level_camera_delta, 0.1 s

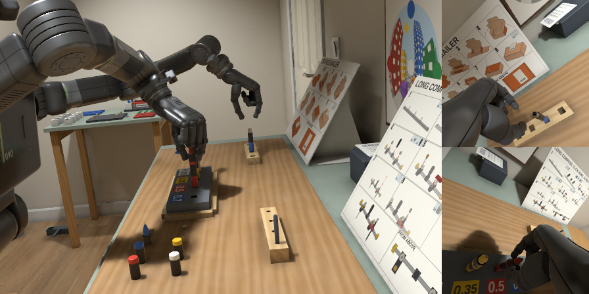R -90 253 970, 0 100 0, 90 0 -45, 10, tips 16 29 124, 16 62 126, 7 45 63, -10 42 56, -22 42 51. L 59 231 1290, 0 100 0, -100 0 0, 13, tips 15 -27 124, 15 -67 125, 7 -43 74, -10 -40 66, -21 -39 59. Base. Camera 371, -2 24 97, 100 10 0

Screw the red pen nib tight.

R499499500501440501502t500499500i499504500m500497504r500499504l500498503 L500500500500500500499t500500500i500501500m500500500r500500499l500500500 B500500500
